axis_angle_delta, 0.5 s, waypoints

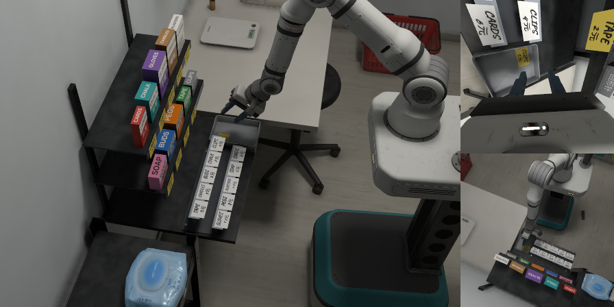R 606 -109 99, 58 -8 -81, 81 -8 58, 45. Camera 487 1201 1446, 6 -65 -76, -100 -9 0

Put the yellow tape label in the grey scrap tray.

position: 0.8 2.8 4.2; rotation: -0.07 -1.00 0.02 33.0; gripper: 4.7
